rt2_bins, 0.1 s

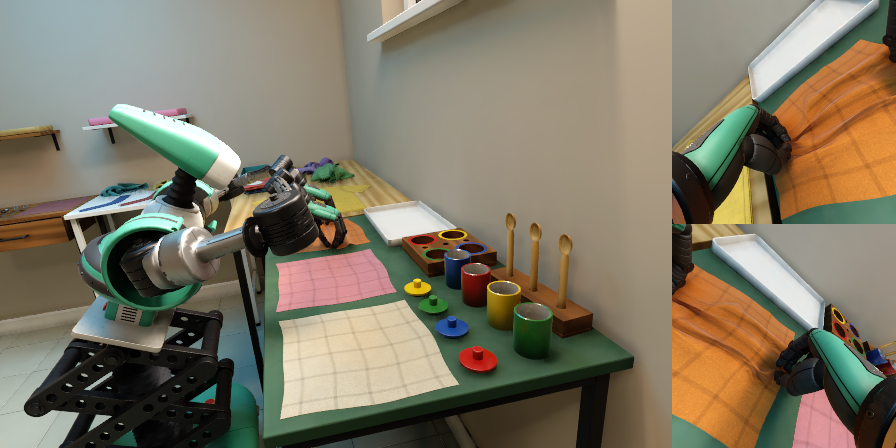R 530 16 795, 5 0 -100, 100 -4 5, 7, tips 15 37 124, 21 58 125, 4 59 125, -12 54 122, -28 56 109. L 543 214 792, 2 0 -100, -100 5 -2, 0, tips 16 -43 119, 20 -57 122, 4 -58 122, -12 -61 122, -28 -63 110. Base. Camera 377 -1005 1189, 16 94 -31, 97 -20 -11

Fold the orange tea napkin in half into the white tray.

0 128 128 128 128 128 128 238 128 128 128 128 128 128 128 128 128 128 128 128 128 128 128 128 128 128 128 128 128 255 127 132 130 129 127 129 128 128 129 128 129 128 128 128 128 128 128 128
